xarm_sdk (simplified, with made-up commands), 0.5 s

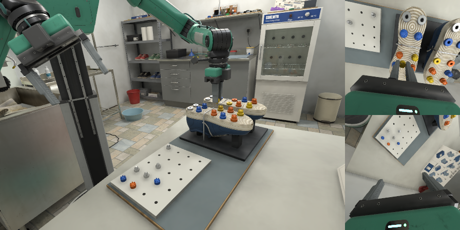R 517 13 365, 31 36 -88, 14 90 42, 110. L 425 473 214, 0 0 -100, -36 93 0, 17. Base. Camera 952 9 439, -82 42 -38, 48 88 -7
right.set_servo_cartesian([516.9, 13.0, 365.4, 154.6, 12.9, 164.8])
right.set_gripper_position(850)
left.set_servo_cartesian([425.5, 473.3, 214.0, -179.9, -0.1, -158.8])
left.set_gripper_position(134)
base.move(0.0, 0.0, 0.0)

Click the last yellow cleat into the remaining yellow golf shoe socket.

right.set_servo_cartesian([517.0, 12.9, 365.3, 154.7, 12.9, 164.8])
left.set_servo_cartesian([379.1, 578.7, 212.4, -180.0, -0.1, -158.7])
left.set_gripper_position(3)
